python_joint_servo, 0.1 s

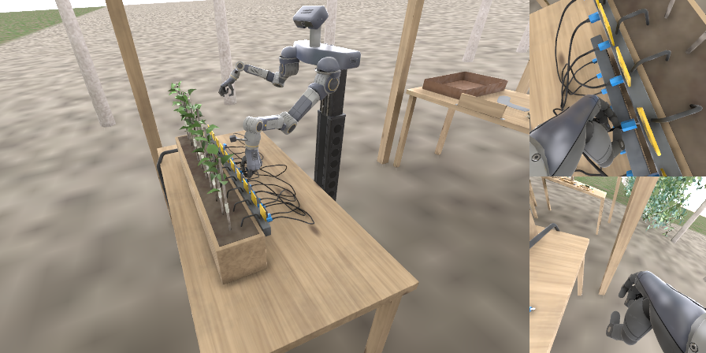R joints 97 63 -64 84 76 -73 1, 422 -544 221, 10 28 -96, 94 -35 0, 16, tips 17 25 106, 17 69 107, 7 44 74, -10 40 66, -21 39 60. L joints 8 59 30 52 -26 -94 73, 629 385 149, 30 -50 -81, 11 -83 55, 0, tips 16 -38 105, 19 -54 107, 6 -43 70, -10 -41 62, -21 -40 56. Torso joints 688. Base. Camera 947 1467 854, -31 -78 -55, -92 39 -5
right.servo_j([1.697, 1.104, -1.124, 1.458, 1.329, -1.274, 0.019])
right.gripper.move(0.016)
right.move_thumb(0.017, 0.025, 0.106)
right.move_index(0.017, 0.069, 0.107)
right.move_middle(0.007, 0.044, 0.074)
right.move_ring(-0.010, 0.040, 0.066)
right.move_little(-0.021, 0.039, 0.060)
left.servo_j([0.133, 1.032, 0.529, 0.905, -0.460, -1.637, 1.280])
left.gripper.move(0.000)
left.move_thumb(0.016, -0.038, 0.105)
left.move_index(0.019, -0.054, 0.107)
left.move_middle(0.006, -0.043, 0.070)
left.move_ring(-0.010, -0.041, 0.062)
left.move_little(-0.021, -0.040, 0.056)
torso.move(0.688)
base.move(0.000, 0.000, 0.000)

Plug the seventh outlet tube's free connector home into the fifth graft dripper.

right.servo_j([1.692, 1.105, -1.125, 1.454, 1.327, -1.273, 0.021])
right.move_index(0.017, 0.069, 0.108)
left.servo_j([0.141, 1.068, 0.523, 0.846, -0.463, -1.613, 1.299])
left.gripper.move(0.001)
left.move_thumb(0.018, -0.041, 0.104)
left.move_index(0.020, -0.050, 0.106)
left.move_middle(0.006, -0.043, 0.068)
left.move_ring(-0.010, -0.040, 0.060)
left.move_little(-0.020, -0.040, 0.055)
